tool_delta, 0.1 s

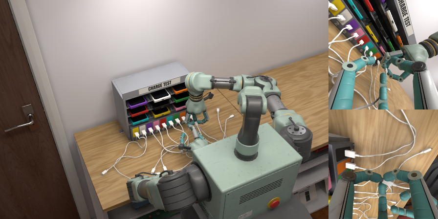R 104 1160 1227, 1 100 -1, 14 -1 -99, 10, tips 0 -13 129, 11 3 131, -13 6 131. L 72 1132 1144, -28 1 96, 0 -100 1, 44, tips 0 29 146, 26 -15 147, -26 -15 147. Base. Camera 1253, -2 66 75, 100 3 0

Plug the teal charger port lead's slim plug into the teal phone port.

R465511491500499484490t500500500i493499496m507498496 L484482502500500500501t500500500i500500500m500500500 B500500500
